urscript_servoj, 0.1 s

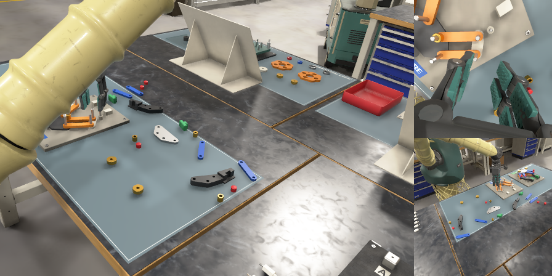R joints 133 28 43 111 -59 -59 45, 682 -107 109, 0 0 -100, 22 -98 0, 38. Torso joints 561. Base. Camera -188 -677 648, 82 19 -54, 28 -95 9
servoj([2.3211, 0.4970, 0.7457, 1.9380, -1.0233, -1.0338, 0.7852])
rq_move(168)
set_torso([0.561])
set_base([0.000, 0.000, 0.0000])

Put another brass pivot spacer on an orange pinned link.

servoj([2.3262, 0.6051, 0.7189, 1.9557, -1.0836, -1.0736, 0.5770])
set_base([0.000, 0.000, 0.0002])
